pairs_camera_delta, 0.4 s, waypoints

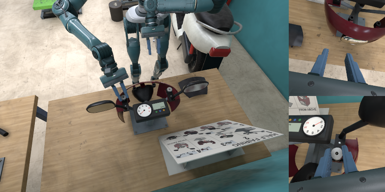R -96 4 630, 36 87 34, -86 45 -24, 22. L 52 -230 727, 12 92 38, -98 17 -10, 36. Base. Camera 786, 1 -48 -88

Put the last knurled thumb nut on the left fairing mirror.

R: position x=+1 y=+7 z=+8 rotation rx=+0.0 ry=-0.1 rz=+0.1 grip=-22 | L: position x=+0 y=+0 z=+0 rotation rx=+0.1 ry=-0.2 rz=+0.3 | base forward=+0 left=+0 turn_left=+0.0
